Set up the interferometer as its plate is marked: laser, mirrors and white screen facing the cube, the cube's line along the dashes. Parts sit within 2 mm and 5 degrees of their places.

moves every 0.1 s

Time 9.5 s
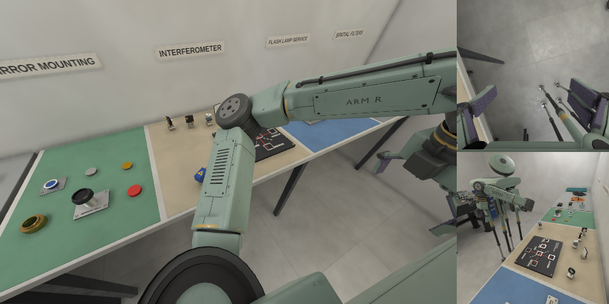C545 R593570289523597499516495401120e510552331

hold
B501498500
B503494501
B507488503
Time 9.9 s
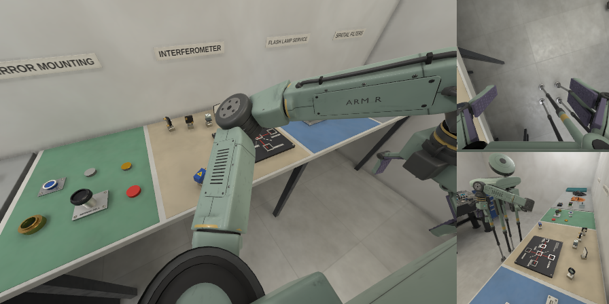C545 R593570289524597499516495401120e510552331

B510482505
B513476506
B516471507
B519467508
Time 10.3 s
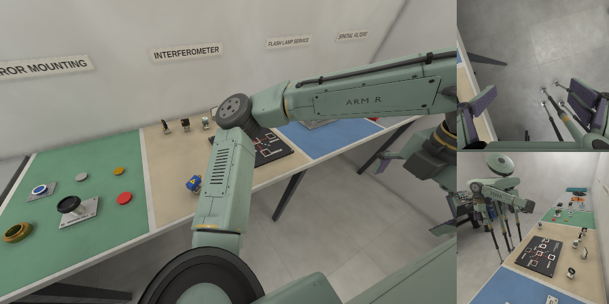C545 R593570289524597499516496401120e510552332

B520464509
B521461510
B522459510
B523459510
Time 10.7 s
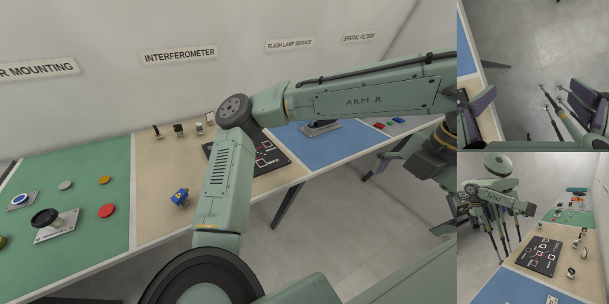C545 R593570289523597499516495401120e508552330

B523459510
B523460510
B521462509
B519465508
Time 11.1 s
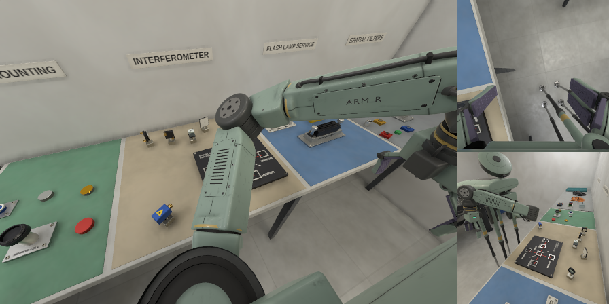C545 R593570289523597499516495401120e509552330

B517469508
B515473507
B512478506
B509483504
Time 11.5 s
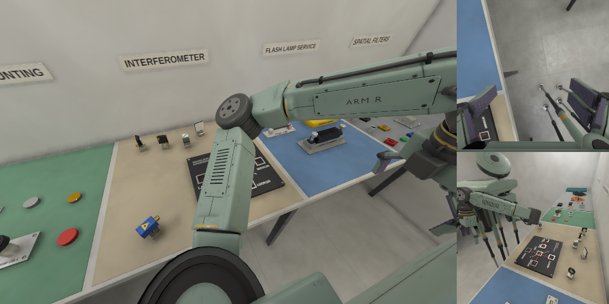C545 R593571289523597499516495401120e509552330

B506489502
hold
hold
hold
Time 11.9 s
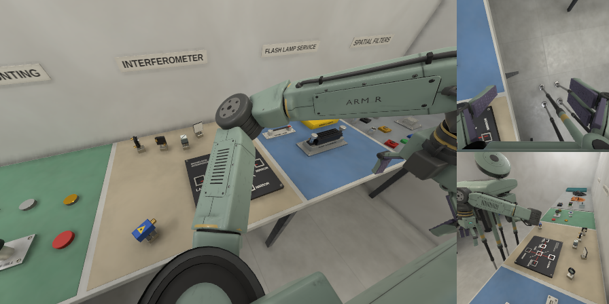C545 R593570289523597499516495401120e510552332

hold
hold
hold
hold
R495501508500497500460e486494500
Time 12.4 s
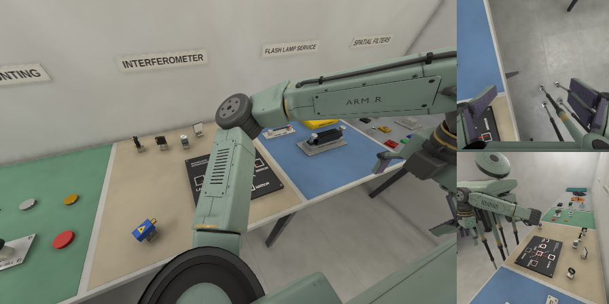C545 R593570289523597499516495401120e510552332

R488501518501494499460e472490500
R480502529501490499460e463495501
R474503538501487499460e459503502
R471504543501485499460e458509502
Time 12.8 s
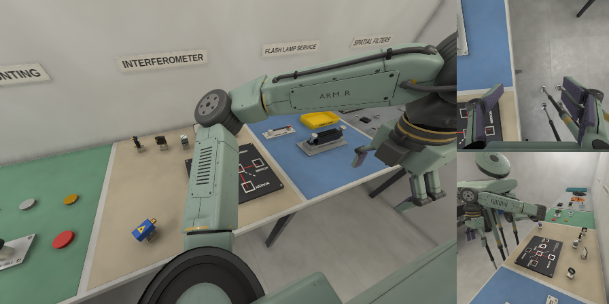C545 R586571298524597503527496404102e495550332

R469504546501484498460e452501496
R469504547501483498460e449494491
R468504547502483499464e455497490
R469504546502484499500e463505492
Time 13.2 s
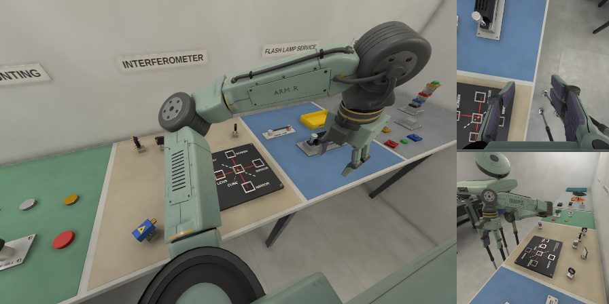C545 R572573320525596512552496415061e475551329

R468504547502484499500e466508492
R468504546502484499500e470507491
R468504547503483499500e473507491
R469504547503483499500e477505491
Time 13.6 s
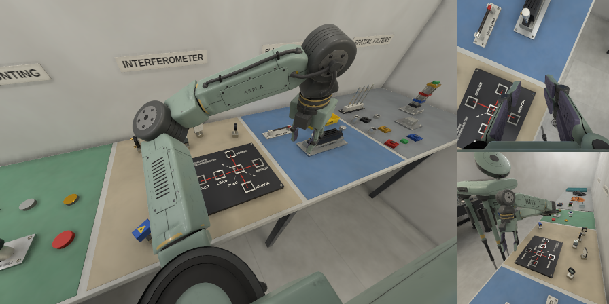C545 R558575341524595520571497430044e461554326

R468505548503483499500e479504491
R468505547503483499500e481503491
R468506547503484500500
R469507546503484500500
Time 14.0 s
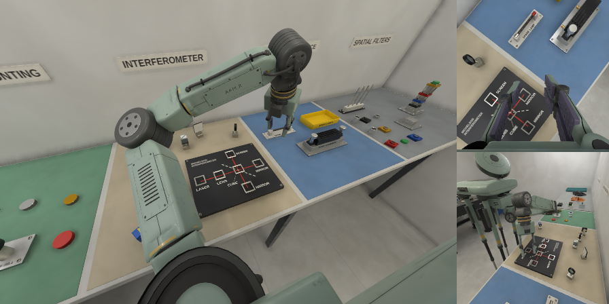C545 R544577361519594529586498449044e453557322

R468508546503483500500
R469509545503484499500e491502495
R469510546503484499500
R469510546504484500500
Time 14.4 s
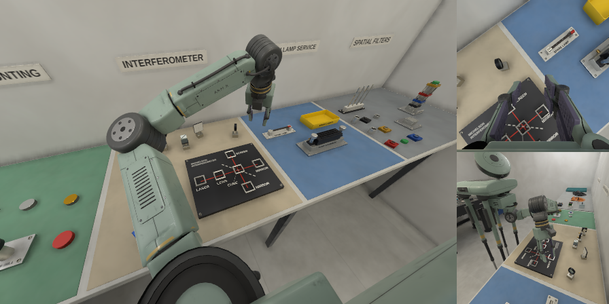C545 R530581381512593536596499472044e449559321

R470512545504484500500
R471512543503485500500e501502501
R475511538503487500500
R481509529503489501500
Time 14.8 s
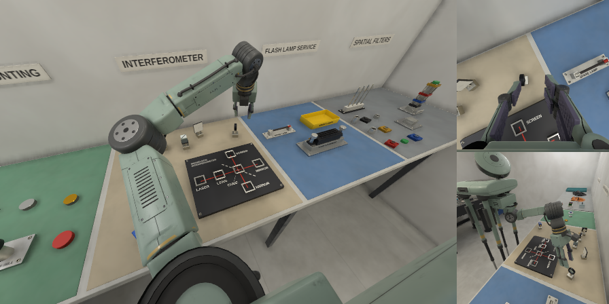C545 R517586400503591541600499494044e449560321

R488507520502493501500
R495503510502497500500
hold
R500499500
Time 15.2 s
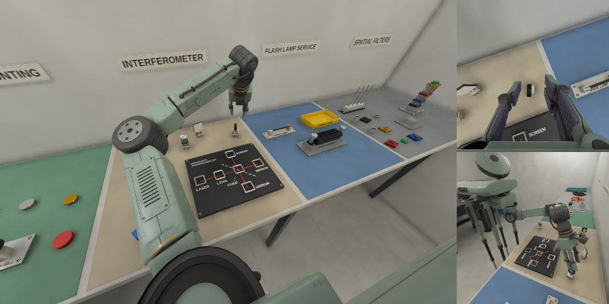C545 R514588405500590543600500500044e450561322

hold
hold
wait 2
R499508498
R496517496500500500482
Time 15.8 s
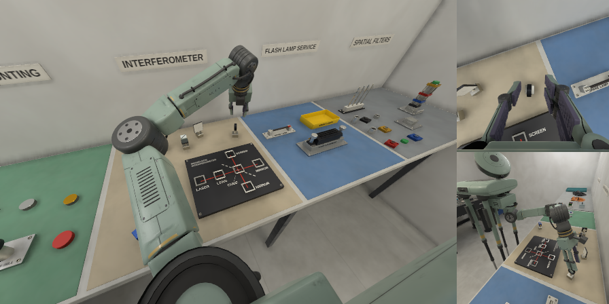C545 R514589405500590543600500500044e449562322

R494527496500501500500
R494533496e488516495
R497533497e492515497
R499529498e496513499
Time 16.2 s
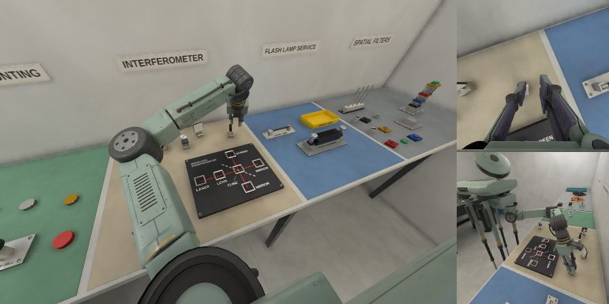C545 R512600403500590544600500499025e445568320

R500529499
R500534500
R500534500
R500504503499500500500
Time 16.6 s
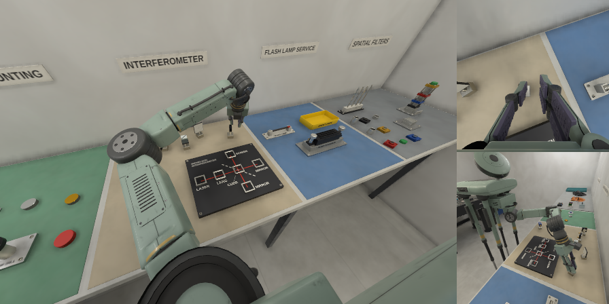C545 R511600405498588548600502500025e444569321

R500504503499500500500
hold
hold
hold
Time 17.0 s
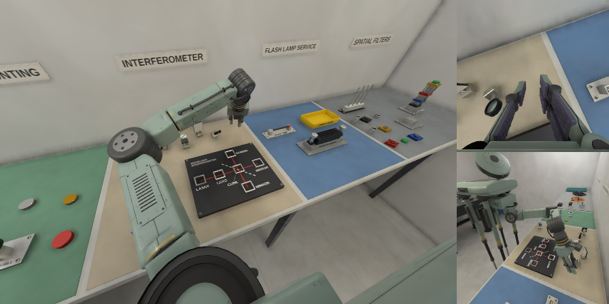C545 R511601404497588548600503500026e445568320

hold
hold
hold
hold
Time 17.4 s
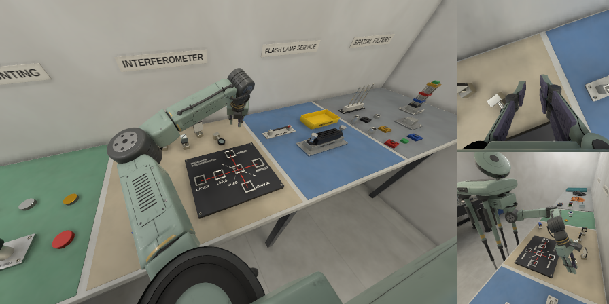C545 R511601404498588547600502500026e444568319

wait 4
R500500500500497500528
R499500499499493499500
R499500498497489499500
R498499497496486500500
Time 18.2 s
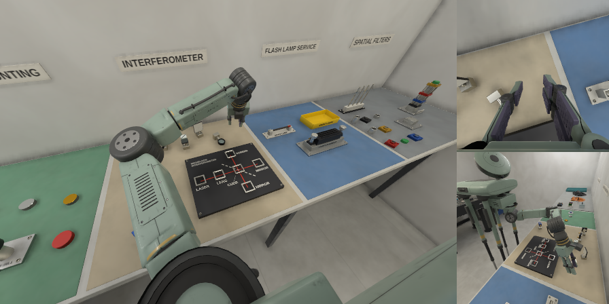C545 R511601404495589546600501507038e446568321

R498499497496484500500
R498499496496483499500
R497499496496481498500e510493505
R497499496496481498500
